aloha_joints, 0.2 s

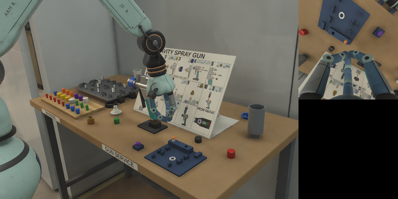R joints 26 27 109 1 29 -117, 429 -237 885, 10 -11 -99, 1 99 -11, 0, tips 0 -7 146, 7 4 147, -8 3 147. Torso joints 260. Base. Camera -167 -835 1268, 62 70 -35, 73 -68 -7
[0.457, 0.474, 1.895, 0.021, 0.500, -2.035, 0.00, 0.000, -0.007, 0.146, 0.007, 0.004, 0.147, -0.008, 0.003, 0.147, 0.260, 0.000, 0.000, 0.000]

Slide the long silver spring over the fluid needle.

[0.306, 0.422, 1.841, -0.288, 0.640, -1.652, 0.00, 0.000, -0.004, 0.145, 0.001, 0.000, 0.144, -0.002, 0.001, 0.145, 0.260, 0.000, 0.000, 0.000]
